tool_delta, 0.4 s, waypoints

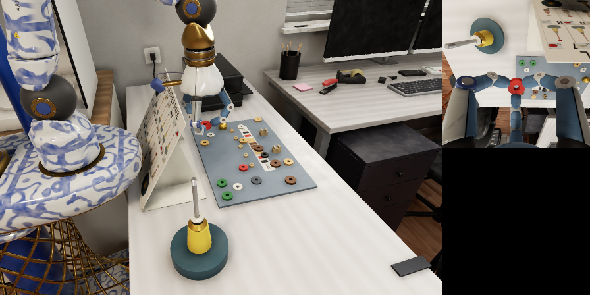R -41 327 548, 2 100 0, 23 -1 97, 24, tips 0 -20 132, 18 10 133, -18 10 132. Base. Camera 607, -1 57 82, 100 1 0

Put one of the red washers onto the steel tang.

R499402501501501508485t500502499i495498497m504498498 B500500500
